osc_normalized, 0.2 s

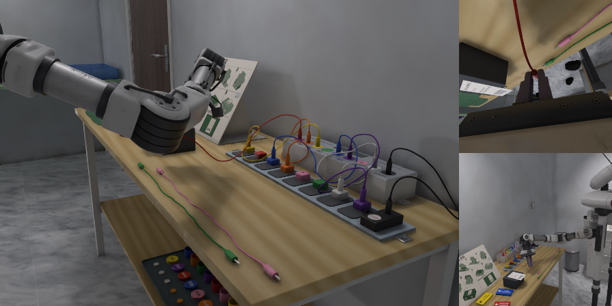R 599 306 92, -47 24 -85, -35 -93 -8, 11. Base. Camera 536 -773 368, 20 93 -30, 98 -21 0

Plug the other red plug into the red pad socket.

[0.132, -0.009, 0.135, -0.023, -0.206, 0.082, 1.00, 0.000, 0.000, 0.000]
